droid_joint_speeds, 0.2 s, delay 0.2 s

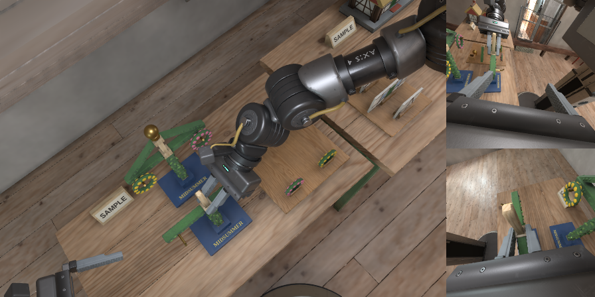R joints 94 29 -114 107 -22 15 -107, 481 -11 957, -11 74 -66, 99 14 0, 21. L joints 47 58 -39 120 -62 35 -120, 401 183 1038, -17 -90 -41, -98 15 9, 110. Torso joints 741. Base. Camera 276 -25 1594, 42 -11 -90, -51 -85 -13

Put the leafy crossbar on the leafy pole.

[-0.01, 0.00, 0.00, 0.00, 0.01, -0.01, -0.01, 0.63, 0.00, 0.00, 0.00, 0.00, 0.00, 0.00, 0.00, 0.00, 0.000, 0.000, 0.000, 0.00]
